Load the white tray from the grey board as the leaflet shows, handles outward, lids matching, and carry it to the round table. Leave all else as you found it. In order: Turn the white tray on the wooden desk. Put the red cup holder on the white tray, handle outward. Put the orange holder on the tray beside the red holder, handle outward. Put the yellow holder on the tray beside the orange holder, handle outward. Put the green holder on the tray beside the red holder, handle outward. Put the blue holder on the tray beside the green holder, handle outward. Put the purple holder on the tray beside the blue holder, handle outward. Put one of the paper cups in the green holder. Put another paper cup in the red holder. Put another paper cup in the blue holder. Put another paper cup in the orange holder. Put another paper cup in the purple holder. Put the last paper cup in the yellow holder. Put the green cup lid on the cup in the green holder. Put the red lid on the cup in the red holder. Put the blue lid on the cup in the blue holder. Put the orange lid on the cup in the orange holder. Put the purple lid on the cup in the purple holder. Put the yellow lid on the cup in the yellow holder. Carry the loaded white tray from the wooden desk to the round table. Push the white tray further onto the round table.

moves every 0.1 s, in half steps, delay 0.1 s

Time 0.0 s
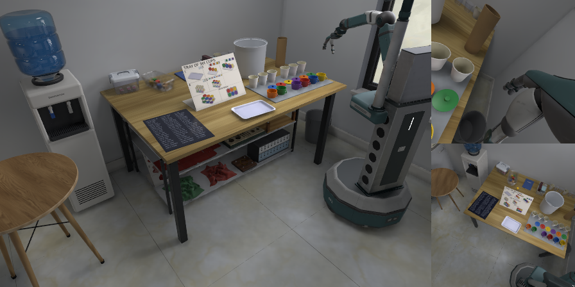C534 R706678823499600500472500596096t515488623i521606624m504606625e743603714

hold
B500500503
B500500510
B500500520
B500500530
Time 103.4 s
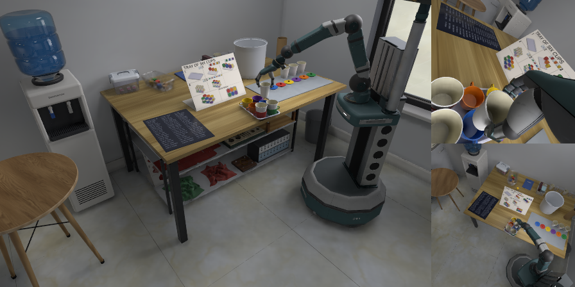C534 R571688688499600496403500525059t515509624i521584626m504583625e677597671

R498560500
R500568500
R500566500
R500556500
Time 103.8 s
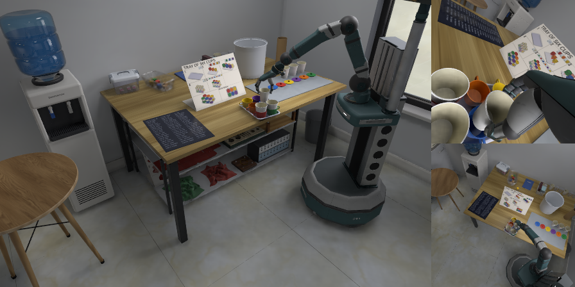C534 R571701688499600496403500525059t515510624i521584626m504583625e670600672

R502544500
R502532500t499503500m500498500
R500516500t500501500i500499500m500499500
Rt500499500i500501500m500501500
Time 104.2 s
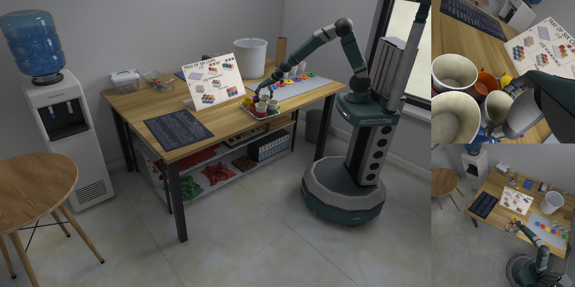C534 R571709688499600496403500525059t515510624i521584626m504583625e667601673

R500500500t500497500i500504500m500504500
Rt500495500i500506500m500506500
Rt500493500i500507500m500507500
Rt500495500i500504500
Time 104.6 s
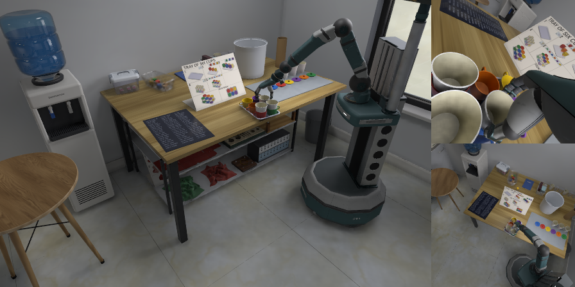C534 R571710688499600496403500525065t515507624i521587626m504586625e667601673

hold
hold
hold
R500478500
R502454504
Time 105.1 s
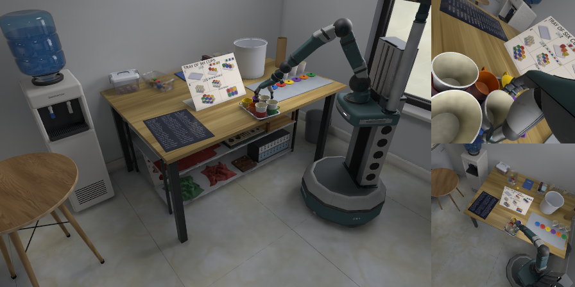C534 R571710688499600496403500525074t515502624i521591626m504591625e667601673

R509438519500504500500
R517438543500510500500i500501500
R533460578498520500500
R547484611498528500500t500499500i500502500m500501501
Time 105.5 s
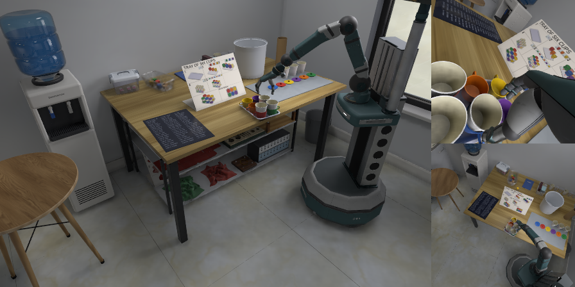C534 R573697695499600496405500530074t515502624i521591626m504591625e676598673

R554498627500530500500
R556500631500532500500t500499500m500502500
R558500633500532500500
R561502634500532500500t500499500i500501500
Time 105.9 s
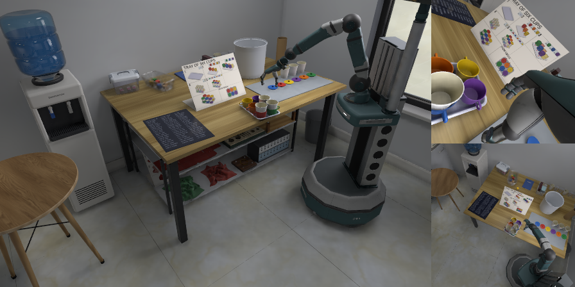C534 R584696720497600495414500551076t515501624i521593626m504593626e679597678

R561502634500532500500
R559502637500532500500t500498500m500501500
R561500636500532500500
R561502636500530502500i500501500m500501500
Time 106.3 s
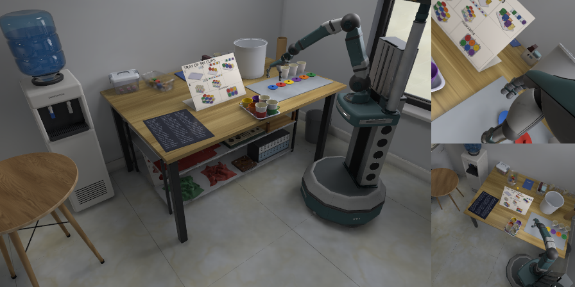C534 R596697748496600495429501570079t515500624i521593626m504594625e680599686

R561502634500528502500
R563502634500528500500i500502500m500501500
R563500634500526500500
R563500634502526502500t501499500m500501500
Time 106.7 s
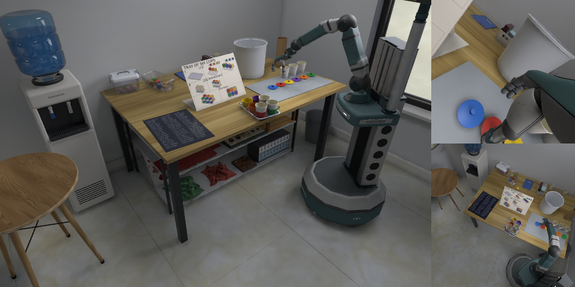C534 R608697775494600495445501584081t515499624i521595626m504595625e679603697

R560502632502524502500m500501500
R560502628500522502500m500501500
R556502619500520502500t500499500m500501500
R549504603502518502500
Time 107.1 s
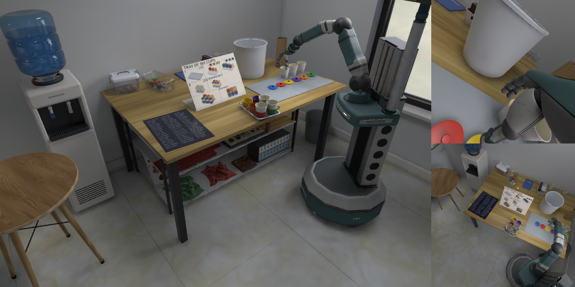C534 R619696803492600496461501592082t515498624i521596626m504595625e679610711

R537512576502512502500
R525518549502508500500
R514514525
hold
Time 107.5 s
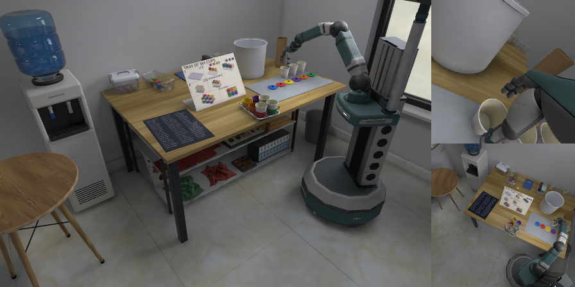C534 R626699817491600496468501595083t515497624i521596626m504596625e679616718

hold
R500500500
R500502500500500500500
R500516500
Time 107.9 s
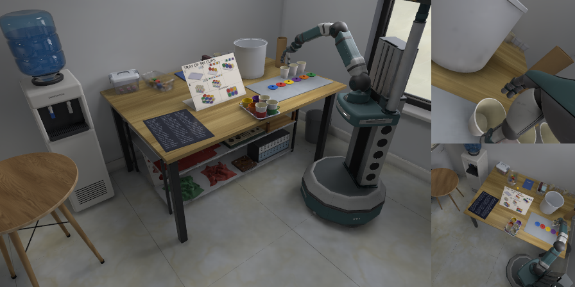C534 R626699817491600497468500595083t515497624i521596626m504596625e679616718

R500532500t500501500i500501500
R500540500i500500499
R500538500t500503500i500497500m500497500
R500530498t500504500i500498500m500498500
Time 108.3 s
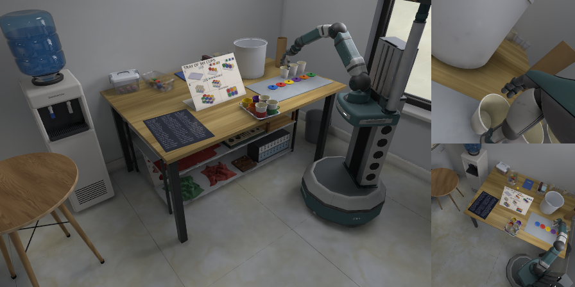C534 R626707817491600497468500595082t515499624i521595625m504596625e678618720

R500518500t500501500m500499500
R500508500t500504500i500497500m500499500
Rt500499500i500499500
hold
